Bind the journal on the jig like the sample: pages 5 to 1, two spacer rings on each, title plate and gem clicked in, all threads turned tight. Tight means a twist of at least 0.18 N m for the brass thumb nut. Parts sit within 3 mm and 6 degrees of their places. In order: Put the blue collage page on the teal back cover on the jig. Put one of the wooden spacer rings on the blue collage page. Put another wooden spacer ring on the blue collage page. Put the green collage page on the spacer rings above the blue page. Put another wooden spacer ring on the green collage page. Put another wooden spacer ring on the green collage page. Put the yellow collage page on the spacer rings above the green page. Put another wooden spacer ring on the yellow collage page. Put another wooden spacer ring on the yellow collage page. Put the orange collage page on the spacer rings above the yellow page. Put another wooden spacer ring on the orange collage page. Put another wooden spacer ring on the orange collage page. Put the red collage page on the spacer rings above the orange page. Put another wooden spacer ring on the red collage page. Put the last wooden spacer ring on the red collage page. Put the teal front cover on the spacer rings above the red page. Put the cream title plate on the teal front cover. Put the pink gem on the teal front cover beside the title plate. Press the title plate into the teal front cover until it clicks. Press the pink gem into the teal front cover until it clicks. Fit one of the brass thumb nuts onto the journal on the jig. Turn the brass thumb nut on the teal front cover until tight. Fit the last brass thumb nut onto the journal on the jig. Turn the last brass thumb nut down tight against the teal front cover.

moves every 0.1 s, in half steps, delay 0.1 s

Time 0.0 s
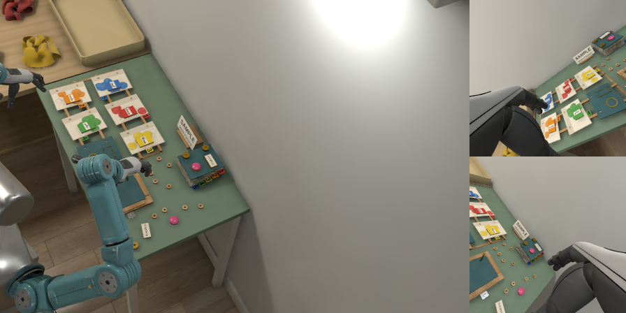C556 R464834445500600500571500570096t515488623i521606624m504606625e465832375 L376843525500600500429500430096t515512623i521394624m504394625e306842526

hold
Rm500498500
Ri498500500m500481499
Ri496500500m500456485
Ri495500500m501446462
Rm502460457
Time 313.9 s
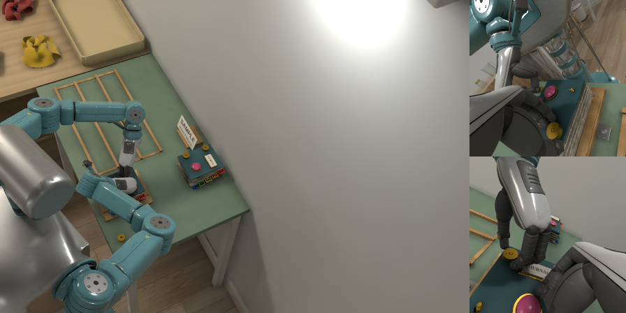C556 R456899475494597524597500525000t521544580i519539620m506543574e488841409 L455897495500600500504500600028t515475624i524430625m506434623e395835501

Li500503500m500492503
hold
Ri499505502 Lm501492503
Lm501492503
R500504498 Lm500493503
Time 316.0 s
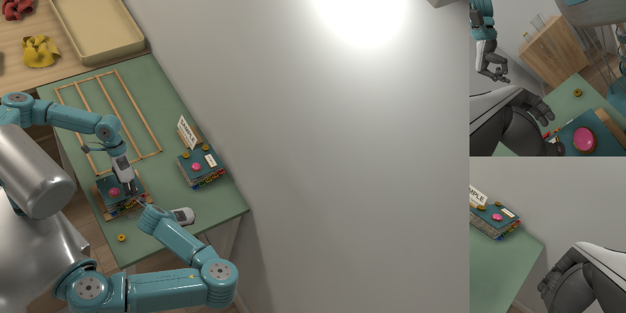C556 R505879434495599512589499545000t521544580i518548625m506543574e528812364 L456889472499600501435499576036t515479624i524428625m507427625e374837506

R587488432494490497500e501486379 L501520413498422498500e487548476
R589488431494490497500 L501526411498420498500e501572458
R590488429494490497500 L503540414500420498500
R590488429495490495500 L504552420500422498500
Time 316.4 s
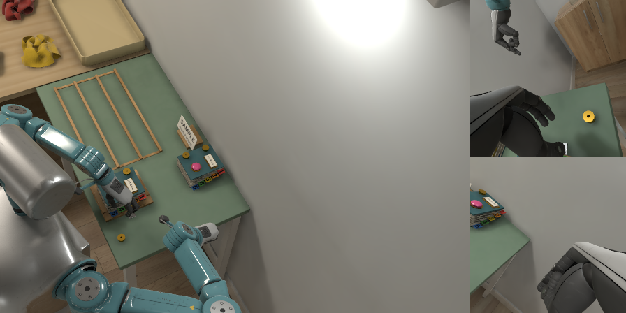C556 R524876420496600507585500552000t521544580i518548625m506543574e528808339 L456894453499600500404499530036t515479624i524428625m507427625e371846501

R588490429495488495500 L504562440500440498500
R590490429494488497500 L503564464500462498500
R590492429494490497500 L500546486
R587496430495490495500 L499520496502494500500
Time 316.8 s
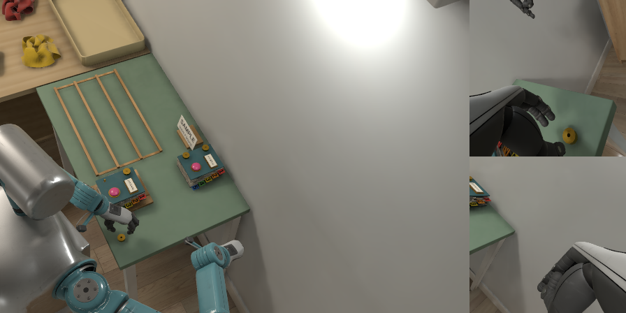C556 R542874404497600503581500559000t521544580i518548625m506543574e522806319 L456906442500600500400500493036t515479624i524428625m507427625e373863485

R574502441495490495500
R558506455497492496500 L500500502500500500500
R534506474
hold
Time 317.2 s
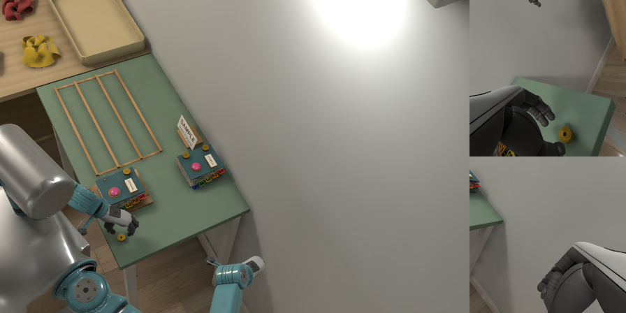C556 R557875393500600500577500563000t521544580i518548625m506543574e517807310 L456907442500600500400500491036t515479624i524428625m507427625e373865484

hold
R500500500
hold
L502506496
L501516490
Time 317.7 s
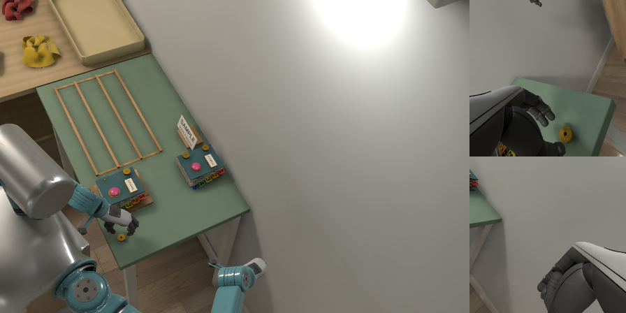C556 R557875392500600500577499564000t521544580i518548625m506543574e517807309 L456907442500600500400500492036t515479624i524428625m507427625e372865484

L502524488
L501526492
L500524498
L500522500
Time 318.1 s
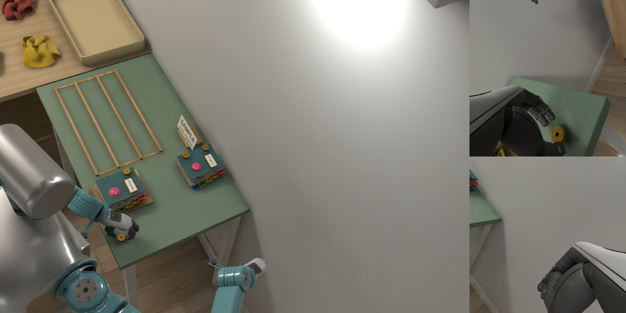C556 R557875392500600500577499563000t521544580i518548625m506543574e517807309 L456912440500600500400500492036t515479624i524428625m507427625e372866482

L500516500
hold
L500502500
Lt501498500i500501500m500502500
Lt501493499i500504499m500504499
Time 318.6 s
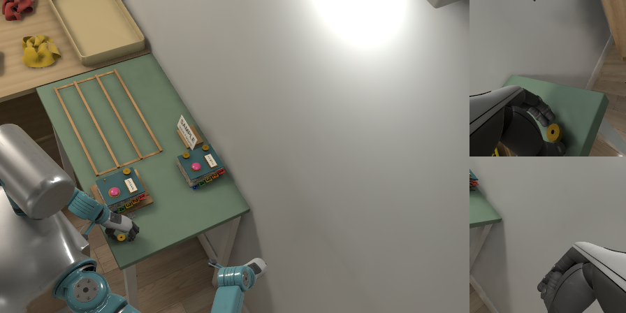C556 R557875392500600500577499563000t521544580i518548625m506543574e517807309 L456914440500600500400500492036t515479624i524428625m507427625e372867481

Lt501488498i499506499m500506498
Lt501488498i499506499m500506499
Lt501491498i499505499
Lt500494499i500505500m500504500
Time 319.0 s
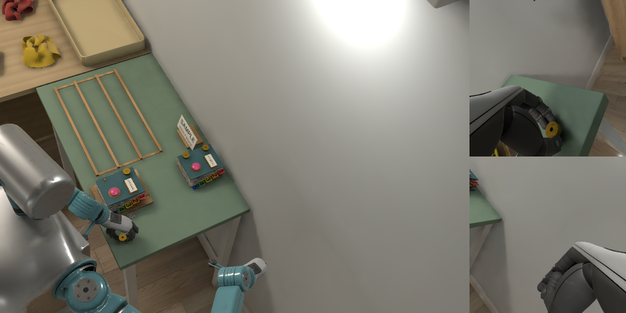C556 R557875392500600500577499564000t521544580i518548625m506543574e517807309 L456915440500600500400500492021t516469623i523433624m507434624e372867481

Lt500494499
Lt500493499i500505499m500504499
Li499506499m500505499
Lt501491498i499506499
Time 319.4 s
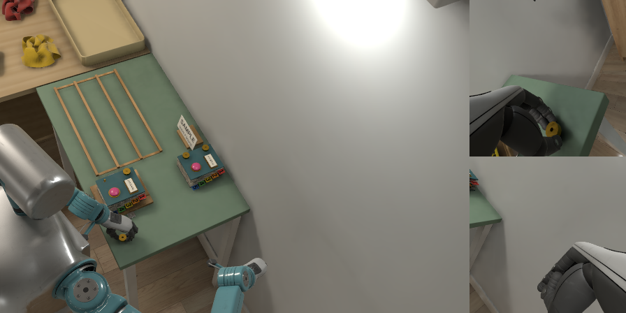C556 R557875392500600500577499564000t521544580i518548625m506543574e517807309 L456915440500600500400500492019t515469623i524434625m507435624e372867481

hold
Lt501490498i499506499m499505499
Lt501490497e508490513
Le523476529
Lt501489497i499507498m500506498e531466538
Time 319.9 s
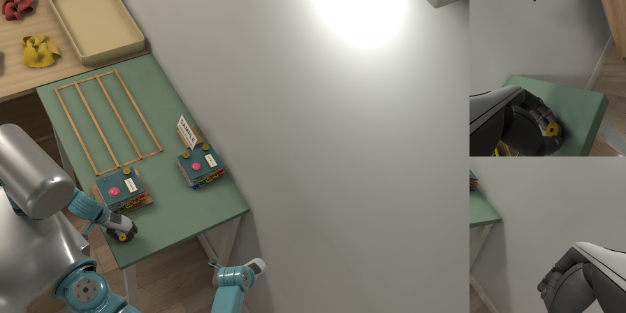C556 R557875392500600500577499563000t521544580i518548625m506543574e517807309 L456914440501600500400501492018t515469624i523435625m506436625e372866482

L500502500e535462539
Le538460537
Le540458533
Le539460529
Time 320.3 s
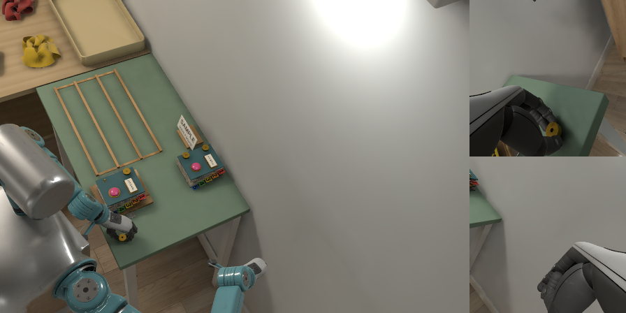C556 R557875392500600500577499563000t521544580i518548625m506543574e517807309 L456914440501600500400501492018t515469624i523435625m506437625e379859490

hold
hold
hold
L500492500
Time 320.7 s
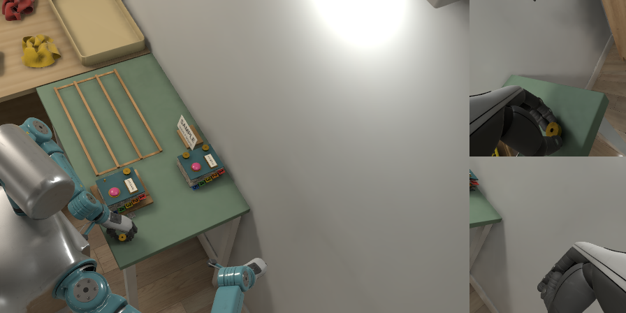C556 R557875392500600500577499564000t521544580i518548625m506543574e517807309 L456914440500600500400500491018t515469624i523436625m506437625e384853493

L500478502
L499456508500496500500
L494438515500490500500e500476518
L485428536500480500500e489470525
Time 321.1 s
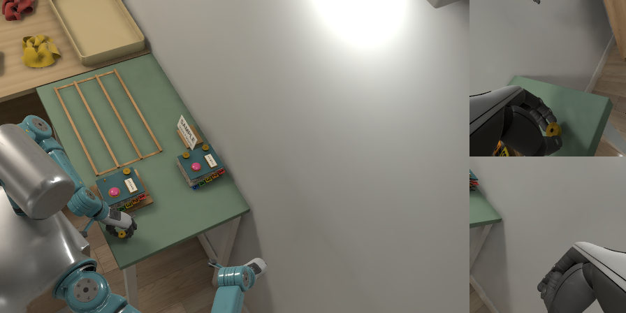C556 R557875392500600500577499564000t521544580i518548625m506543574e517807309 L456908441500600500401500490018t515469624i523436625m506437625e384852495

L477426557500468500500e476468529
L471432573500460500500e464470526
L468442581500456500500e459470523
L465452586500452502500e457472521
